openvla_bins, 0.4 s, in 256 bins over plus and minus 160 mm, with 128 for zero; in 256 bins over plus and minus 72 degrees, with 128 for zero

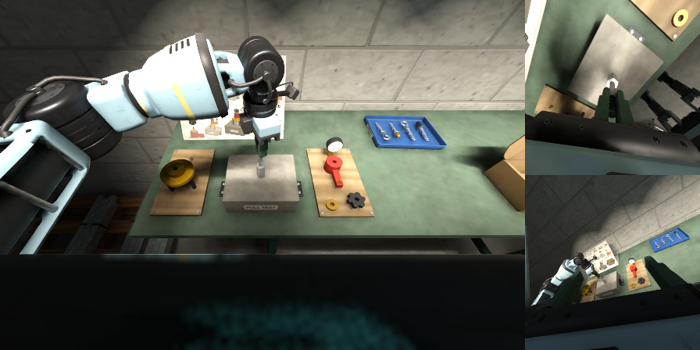R 353 40 21, -18 -63 75, 93 13 33, 110. L -3 -66 490, 1 60 80, 36 75 -56, 11. Base. Head 0 53. Camera 542, 0 -60 -80

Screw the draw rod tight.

128 128 128 128 128 128 255 128 128 128 128 179 196 0 128 128 128 128 128
